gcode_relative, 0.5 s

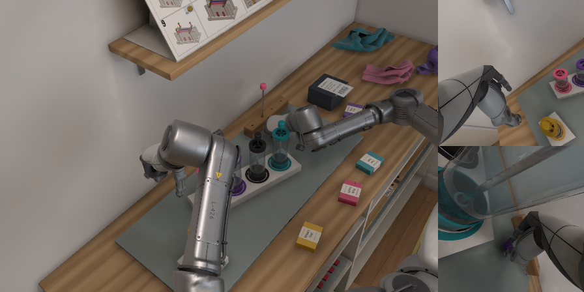R 705 -260 31, 18 -47 -86, 94 34 0, 6, tips 16 34 134, 17 65 135, 7 48 75, -11 44 67. L 638 303 345, 0 0 -100, -100 8 0, 41, tips 12 -12 134, 16 -90 136, 7 -47 80, -11 -43 71. Base. Camera 92 701 1084, 50 -52 -69, -76 -64 -6

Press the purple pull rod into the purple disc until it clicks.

T1 G91 G1 X-0.3 Y-0.5 Z39.2 A-0.3 B0.1 C-0.2 S0.0
T1 M100 (middle) 0.1 0.2 -4.3
T1 M100 (ring) 0.0 1.9 -4.8
